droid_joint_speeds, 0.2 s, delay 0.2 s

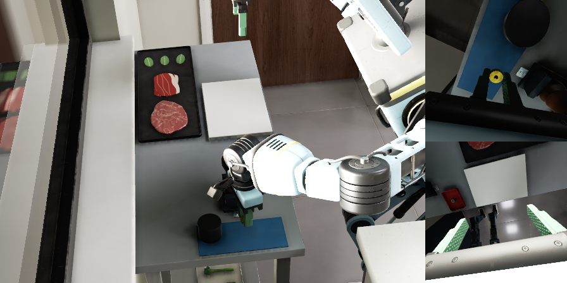R joints 159 45 -98 96 -60 106 -126, 465 -247 319, 1 0 -100, 0 -100 0, 110. L joints 141 44 -119 101 103 -73 65, 524 249 55, 0 -1 -100, 23 -97 1, 24. Torso joints 373. Camera 656 1341 1235, -4 -76 -65, -99 10 -5

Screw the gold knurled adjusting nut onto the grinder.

[0.01, 0.00, 0.01, 0.00, 0.00, 0.01, 0.00, 0.00, 0.30, -0.12, 0.10, -0.11, 0.30, -0.27, 0.64, 1.00, -0.003]
